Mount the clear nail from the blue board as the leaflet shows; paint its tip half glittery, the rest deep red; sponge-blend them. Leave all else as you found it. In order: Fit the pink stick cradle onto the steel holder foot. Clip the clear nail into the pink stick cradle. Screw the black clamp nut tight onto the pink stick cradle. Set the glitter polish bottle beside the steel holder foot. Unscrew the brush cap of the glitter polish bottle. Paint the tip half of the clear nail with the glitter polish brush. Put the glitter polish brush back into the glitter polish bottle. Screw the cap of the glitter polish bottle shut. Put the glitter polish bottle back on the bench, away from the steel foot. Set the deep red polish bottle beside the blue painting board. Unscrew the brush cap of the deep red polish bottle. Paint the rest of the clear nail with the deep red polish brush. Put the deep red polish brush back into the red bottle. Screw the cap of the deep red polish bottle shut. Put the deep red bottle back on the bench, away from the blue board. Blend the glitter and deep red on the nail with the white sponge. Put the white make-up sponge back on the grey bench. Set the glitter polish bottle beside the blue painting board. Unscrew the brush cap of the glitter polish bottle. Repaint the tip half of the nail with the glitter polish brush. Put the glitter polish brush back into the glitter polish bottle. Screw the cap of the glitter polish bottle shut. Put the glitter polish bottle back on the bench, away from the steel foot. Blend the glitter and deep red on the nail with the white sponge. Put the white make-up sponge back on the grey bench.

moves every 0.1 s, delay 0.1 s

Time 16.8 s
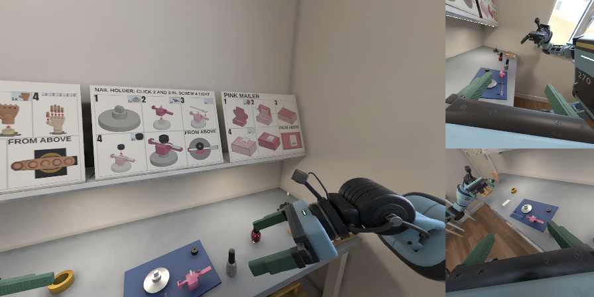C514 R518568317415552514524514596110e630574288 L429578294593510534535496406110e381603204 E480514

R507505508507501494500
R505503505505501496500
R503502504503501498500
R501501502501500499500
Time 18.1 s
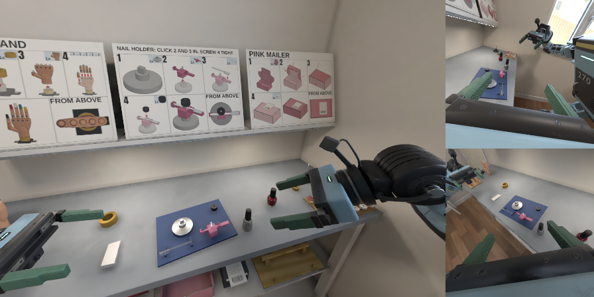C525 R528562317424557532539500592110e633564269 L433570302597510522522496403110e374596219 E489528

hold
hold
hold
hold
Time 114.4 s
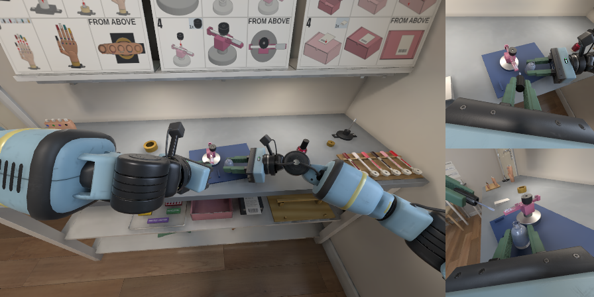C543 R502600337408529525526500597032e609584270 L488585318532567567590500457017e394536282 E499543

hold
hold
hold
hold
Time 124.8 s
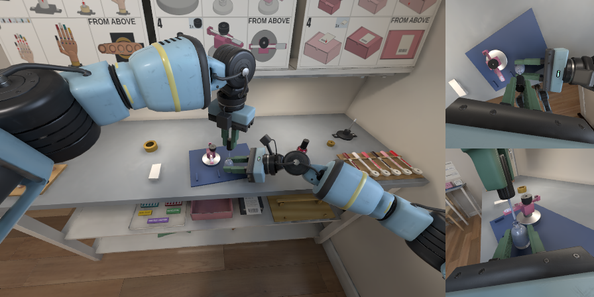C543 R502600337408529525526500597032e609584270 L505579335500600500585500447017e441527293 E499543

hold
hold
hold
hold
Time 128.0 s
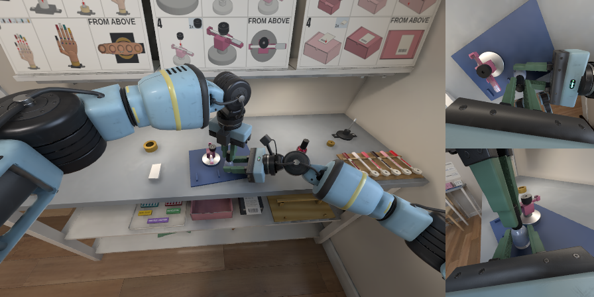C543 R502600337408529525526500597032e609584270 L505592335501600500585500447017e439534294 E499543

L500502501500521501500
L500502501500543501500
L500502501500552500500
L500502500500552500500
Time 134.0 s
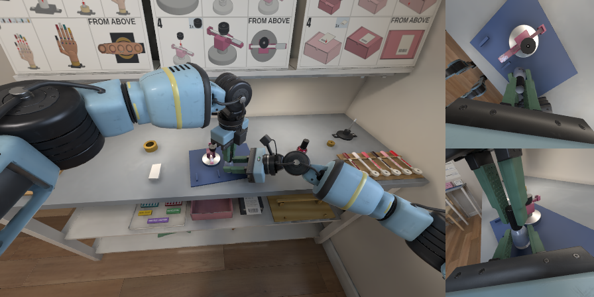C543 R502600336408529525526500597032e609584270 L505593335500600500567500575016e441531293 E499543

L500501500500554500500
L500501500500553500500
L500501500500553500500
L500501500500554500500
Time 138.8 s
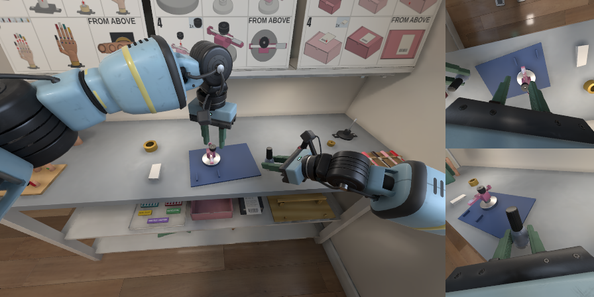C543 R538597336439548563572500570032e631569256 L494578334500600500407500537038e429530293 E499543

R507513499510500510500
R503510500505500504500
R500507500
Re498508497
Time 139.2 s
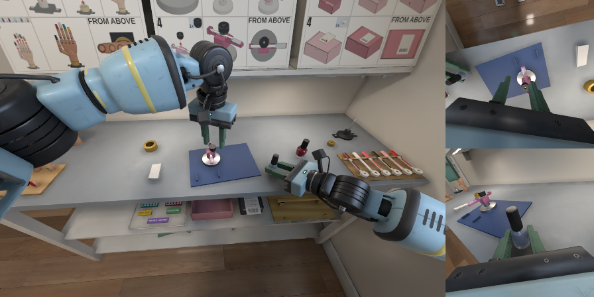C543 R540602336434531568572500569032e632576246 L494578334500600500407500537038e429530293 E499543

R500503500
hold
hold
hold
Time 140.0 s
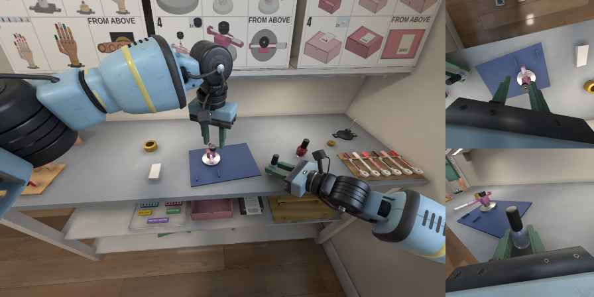C543 R540602336434531569572500569032e632578245 L494577334500600500407500537038e429530293 E499543

hold
hold
hold
hold
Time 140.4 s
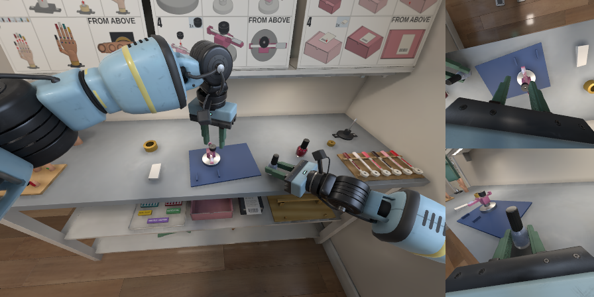C543 R540602336434531569572500569032e632578245 L494577334500600500407500537038e429530293 E499543

hold
hold
hold
hold
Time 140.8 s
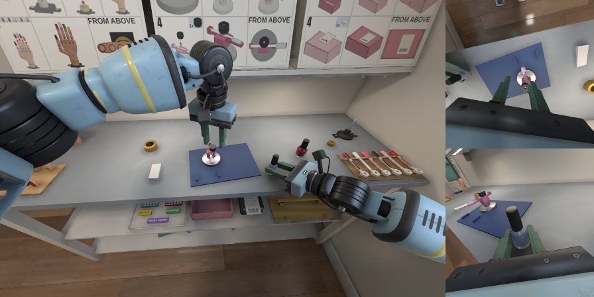C543 R540602336434531569572500569032e632578245 L494577334500600500407500537038e429530293 E499543

hold
hold
hold
hold
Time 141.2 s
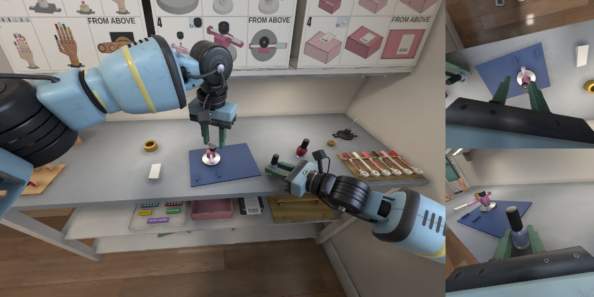C543 R540602336434531569572500569032e632578245 L494577334500600500407500537038e429530293 E499543

hold
R500500500500500500500
hold
hold
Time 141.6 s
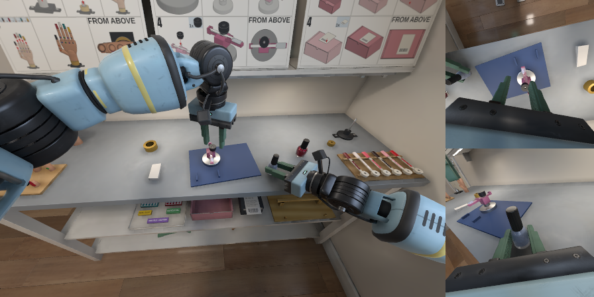C543 R540602336434530569572500569032e632578245 L494578334500600500407500537038e429530293 E499543

hold
R500500500500500500524
R500501500
R500502500499500500500
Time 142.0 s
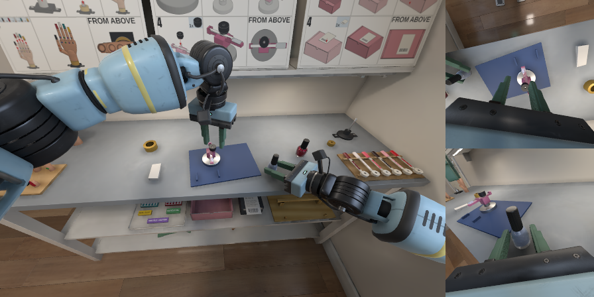C543 R540602336434531569572500569042e632578245 L494577334500600500407500537038e429530293 E499543

hold
hold
R503499496
R508496491
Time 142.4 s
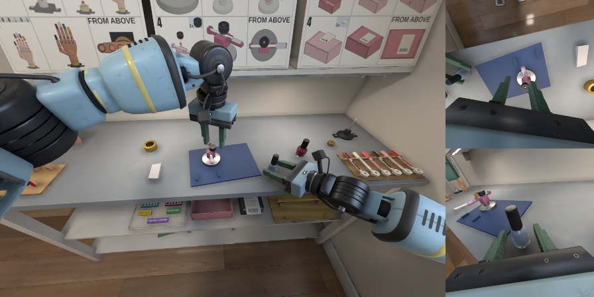C543 R540602336434531568572501569056e632578245 L494577334500600500407500537038e429530293 E499543

R515491484
R522486481500501500500
R530485487500506500500
R535486498500511500500
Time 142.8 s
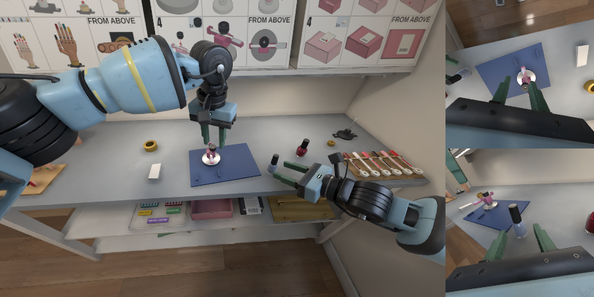C543 R548598329435531570573500568056e637572239 L494577334500600500407500537038e429530293 E499543

R540493514500518500500e501512479
R544498527501524500500e489535484
R544502531500526500500e481547489
R541502527500524500500e476547494
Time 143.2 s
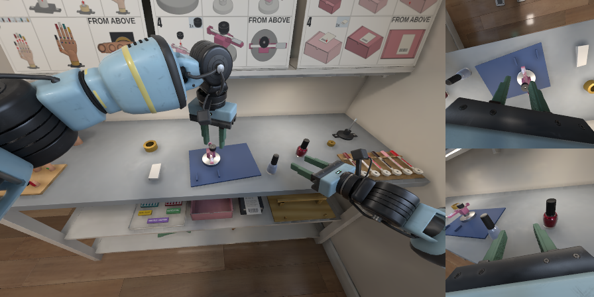C543 R566595336457531585589500545056e638577230 L494578334500600500407500537038e429530293 E499543

R530502519500517500500e477539497
R518501512500511500500e481528499
R508501506e488515500
Re495506500
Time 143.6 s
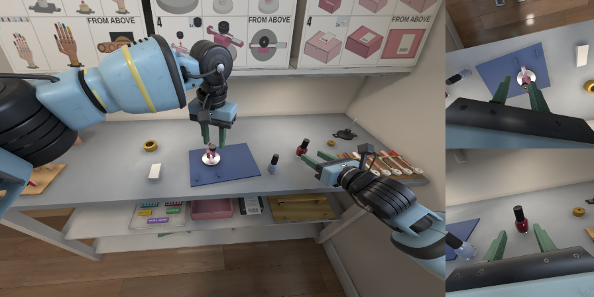C543 R577595343477531592597501524056e629592228 L494577334500600500407500537038e429530293 E499543

hold
hold
hold
hold
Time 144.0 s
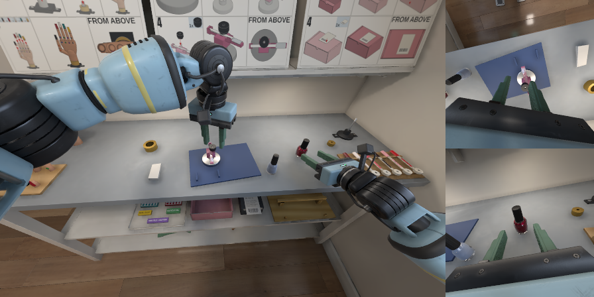C543 R577596343477531592597500524056e628593228 L494577334500600500407500537038e429530293 E499543

R499502504
R498504509e490510506
R496508517e483517511
R494511523e482515517
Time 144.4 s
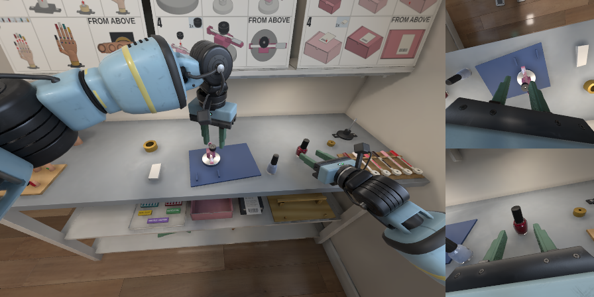C543 R576597346477531592597501524056e627595229 L494577334500600500407500537038e429530293 E499543

R494512523500500499500e486509518
R495509520e489506516
R497506514e492504511
R498503508e496502507
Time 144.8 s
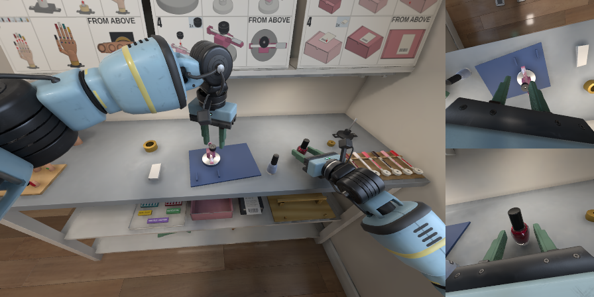C543 R574601355477531592597500524056e620600236 L494578334500600500407500537038e429530293 E499543

R499501503e498500503
Re499500500
hold
R500500500500500500464
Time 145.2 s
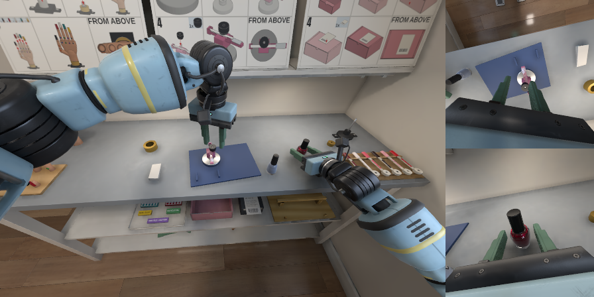C543 R574602357477531592597500524056e619601238 L494578334500600500407500537038e429530293 E499543

hold
hold
hold
hold
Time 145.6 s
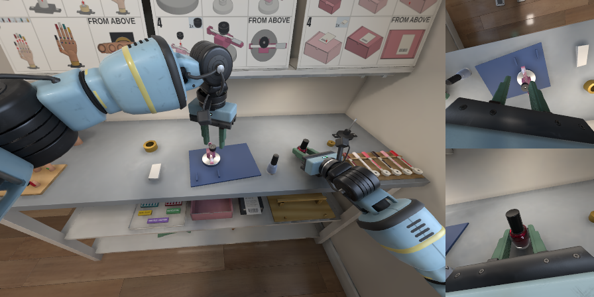C543 R574602357477531592597500524035e619601238 L494578334500600500407500537038e429530293 E499543

R500495500
R499487500
R497475499
R495467499e505490511
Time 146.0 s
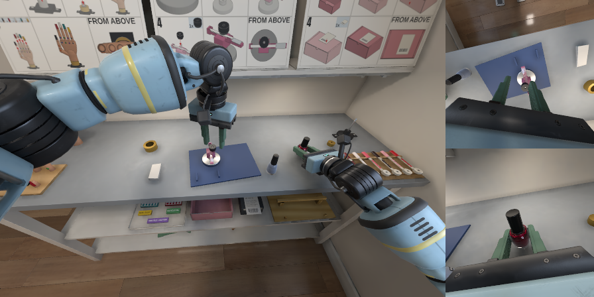C543 R574599357478531592597500524034e619600239 L494578334500600500407500537038e429530293 E499543

R493463498e504489513
R490464497e501491515
R483469496500499500500e498494515
R475476494500497500500e495497515
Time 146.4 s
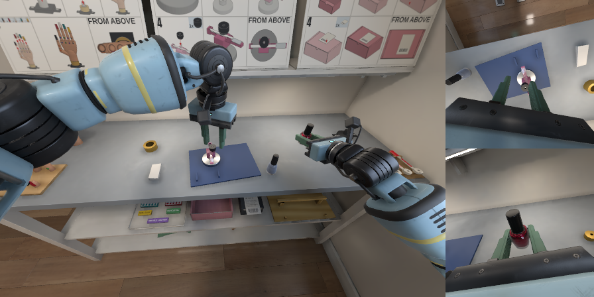C543 R570583356477531592597500524034e620596244 L494578334500600500407500537038e429530293 E499543

R466483491501494500500e492500514
R458490488500491500500
R452495486500490501500
R449498485500490501500
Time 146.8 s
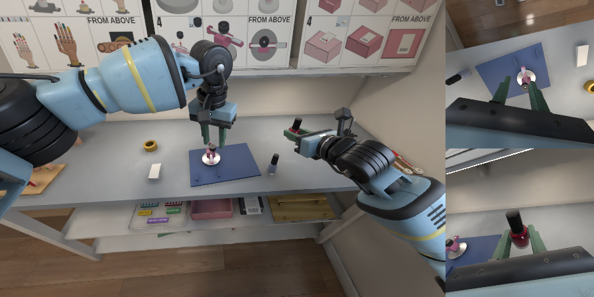C543 R554576351468531590594500533034e617595250 L494577334500600500407500537038e429530293 E499543

R447499485500490500500
R447499485500490500500e478506515
R447500485500490500500e478506515
R449502485500490500500e477507513
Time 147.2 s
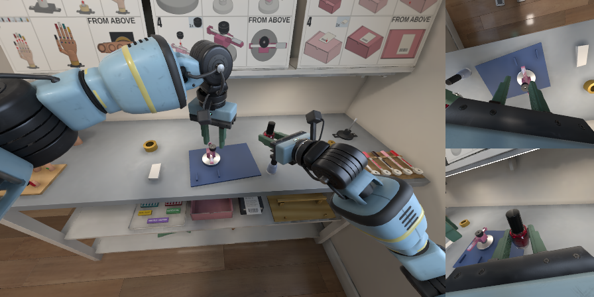C543 R531576345456531584588500547034e608599256 L494577334500600500407500537038e429530293 E499543

R455509487500491500500 L503501501
R463518489500493501500 L508501504500501500500
R475531492500496501500 L516502507
R484540494500498500500 L522503510500501500500
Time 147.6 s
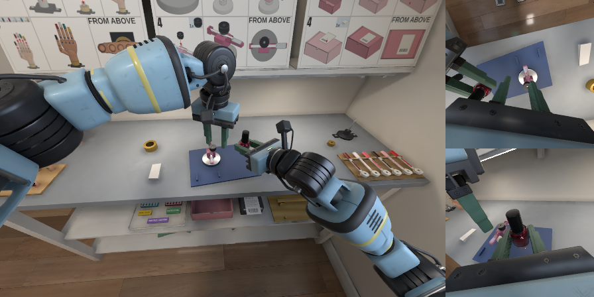C543 R513582340446531578582500557034e598604260 L496578335500600500407500538038e431531293 E499543

R491541496 L526504511500502500500
R494536498e482524474 L527504512500502500500
R497525499e478523476 L527504512
R499516499e484515483 L524504511500501500500
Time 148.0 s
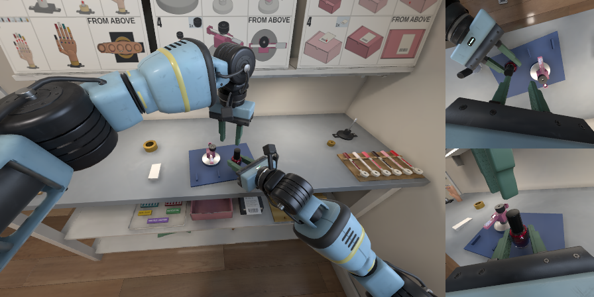C543 R509597339445531578582500558034e593612250 L506579339500600500408500540038e445531293 E499543

R500508500e493506491 L518502508
R500505500 L511502505
hold
L501501501
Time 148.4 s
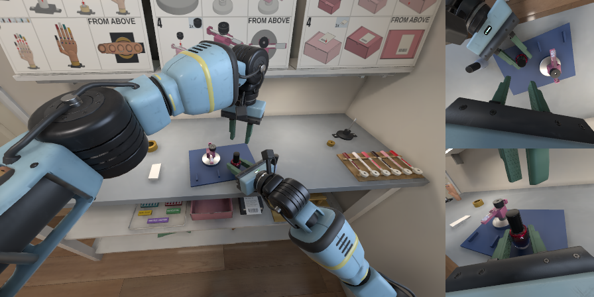C543 R509600339445530578582500558034e588616246 L514580343500600500409500541038e458532291 E499543

hold
hold
hold
L499502498500501500500
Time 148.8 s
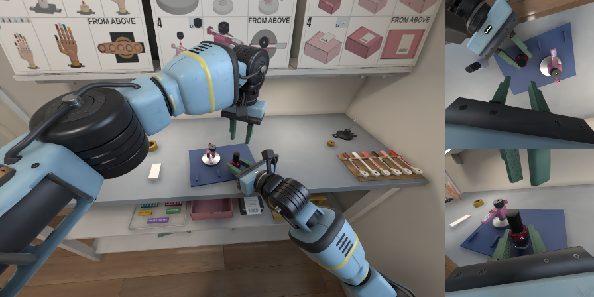C543 R509600339445530578582500558034e588616246 L514580343500600500409500541038e459533291 E499543

L498506494
L495511488
L494513485
L495511487
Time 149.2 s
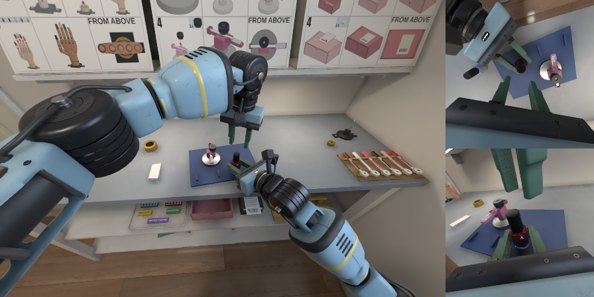C543 R509600339445530578582500558034e588616246 L513583339500600500409500541038e454534292 E499543

L497508490
L498504495
hold
hold
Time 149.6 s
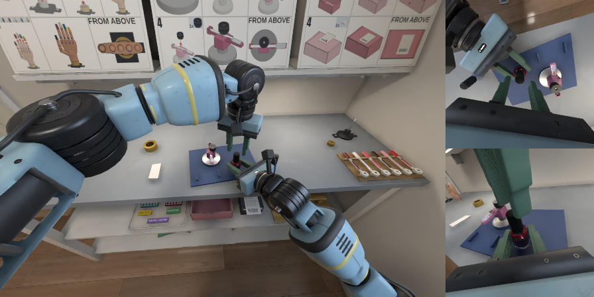C543 R509600339445530578582500558034e588616246 L511586336500600500409500541038e448535293 E499543

hold
hold
L500504500501500500500
L500507500
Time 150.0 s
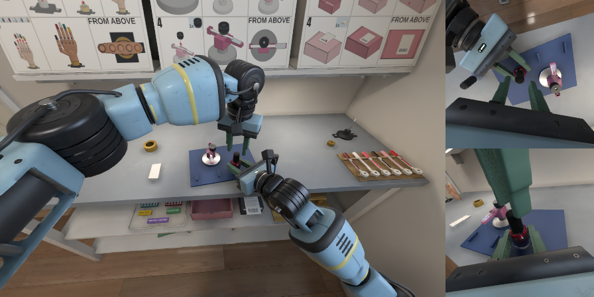C543 R509600339445530578582500558034e588616246 L511586336500600500409500541038e448535293 E499543

L500512500
L501514500
L500513500
L500509500500500500470
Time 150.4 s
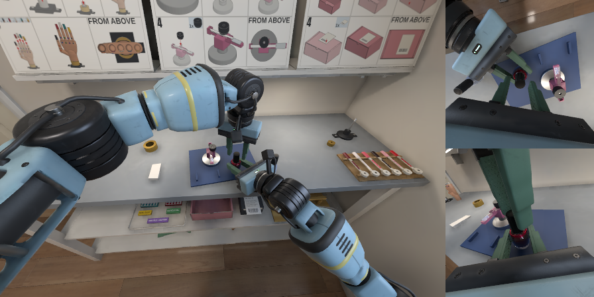C543 R509600339445530578582500558034e588616246 L512591336500600500409500541038e447537293 E499543

hold
hold
hold
hold
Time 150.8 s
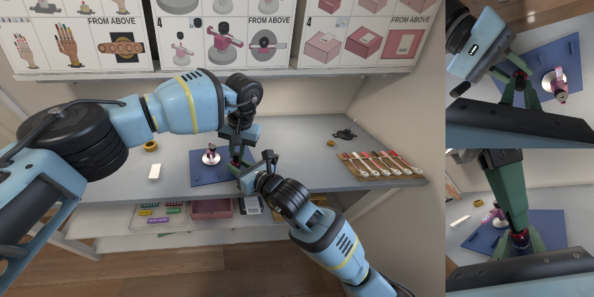C543 R509600339445530578582500558034e588616246 L511593335500600501409500541019e447539294 E499543

hold
L500500500500496499500
L500500501500477500500
L500500501500455500500
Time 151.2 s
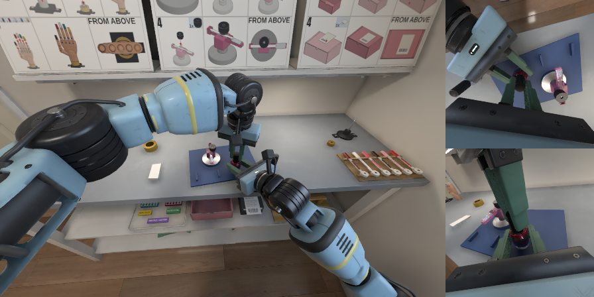C543 R509600339445530578582500558034e589616246 L511593335500600501408500540019e446539294 E499543

L501500500500445500500
L501500500500443500500
L501500500500443500500
L501500500500444499500
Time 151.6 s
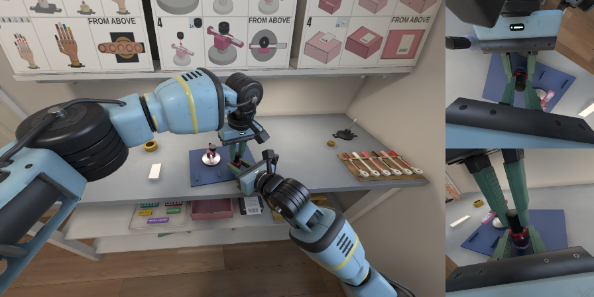C543 R509600339445530578582501558034e589616246 L511593336499600501405500468019e447538293 E499543

L501500500500444499500
L502500500500444500500
L502500500500444500500e501496499
L502500501500444499500
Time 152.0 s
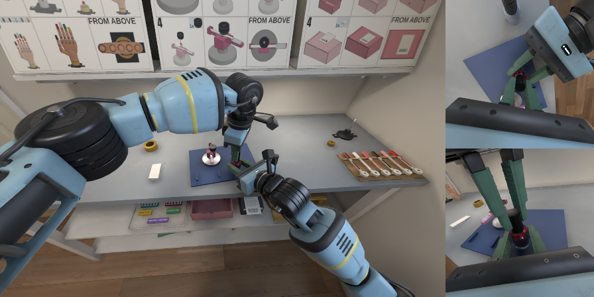C543 R509600339445530578582501557034e589616246 L511593335499600500470500405019e447538294 E499543

L502500501500444499500
L502500501500444499500
L503500501500444499500
L503500502500444499500
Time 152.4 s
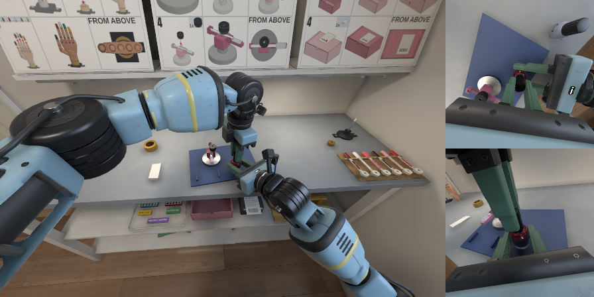C543 R509600339445530578582501557034e588616246 L511592335499600500550500413019e447537293 E499543

L503500502500443499500
L502500502501443499500e500494500
L502500502501444500500
L502500502501444499500
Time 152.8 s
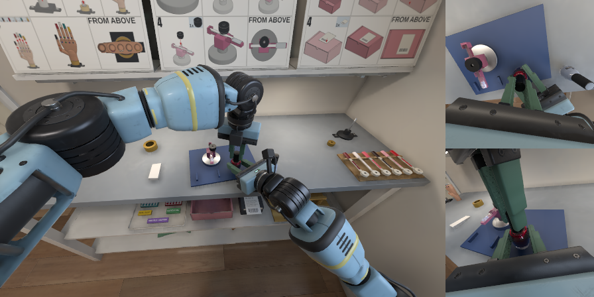C543 R509600339445530578582501557034e588616246 L511592335499600499598501479019e447535293 E499543

L502500502501444499500
L501500502501444499500
L501500502500444500500
L501499502500444500500
